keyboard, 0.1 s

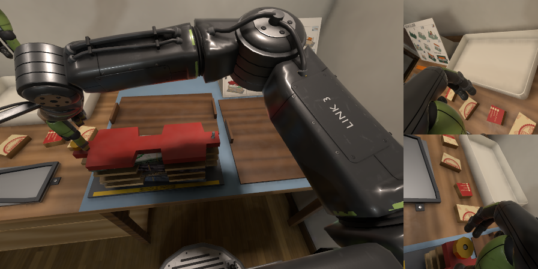R -294 320 258, 0 100 0, -82 0 58, 46, tips 15 16 124, 24 78 125, 6 77 125, -10 40 66, -22 39 59. L -419 183 395, 1 100 2, 84 0 -55, 59, tips 15 -10 124, 24 -83 126, 7 -84 126, -10 -40 66, -22 -39 60. Base. Head -10 49. Camera 493, 0 76 65, 100 0 0

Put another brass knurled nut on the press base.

R> d7 r12 w3 e1 little 1 0 1 L> x1
